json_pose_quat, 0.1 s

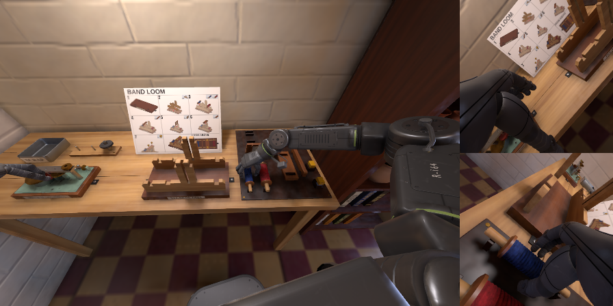R 474 -185 30, 0 0 -100, 21 98 0, 44, tips 13 11 105, 20 68 106, 5 68 105, -9 34 55, -18 33 50. L 401 380 237, 0 0 -100, -91 42 0, 81, tips 13 10 103, 18 -89 104, 3 -90 105, -11 -90 102, -24 -88 86. Base. Head -14 46. Camera 131 -19 541, 67 -17 -72, -25 -97 0
{"right": {"position": [0.474, -0.185, 0.030], "rotation": [0.002, -0.106, -0.994, -0.001], "gripper": 0.044, "thumb": [0.013, 0.011, 0.105], "index": [0.020, 0.068, 0.106], "middle": [0.005, 0.068, 0.105], "ring": [-0.009, 0.034, 0.055], "little": [-0.018, 0.033, 0.050]}, "left": {"position": [0.401, 0.380, 0.237], "rotation": [0.002, 0.538, -0.843, -0.001], "gripper": 0.081, "thumb": [0.013, 0.010, 0.103], "index": [0.018, -0.089, 0.104], "middle": [0.003, -0.090, 0.105], "ring": [-0.011, -0.090, 0.102], "little": [-0.024, -0.088, 0.086]}, "base": [0.000, 0.000, 0.000], "head": [-0.249, 0.800]}

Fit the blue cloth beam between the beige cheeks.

{"right": {"position": [0.473, -0.186, 0.029], "gripper": 0.041, "thumb": [0.013, 0.015, 0.105], "index": [0.019, 0.066, 0.106], "middle": [0.004, 0.066, 0.106], "little": [-0.018, 0.033, 0.049]}, "left": {"position": [0.402, 0.380, 0.237]}}
